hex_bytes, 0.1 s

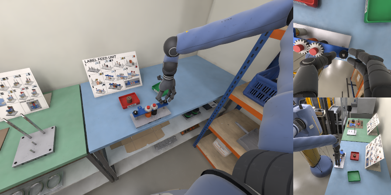R 123 567 561, 0 100 -1, 82 0 57, 34, tips 0 -29 177, 15 28 178, -15 27 178. Base. Camera 675, 0 70 72, 100 0 0

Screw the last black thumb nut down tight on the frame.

7FC800804800800800CBA8008227FF8007D88018007E4801800800800
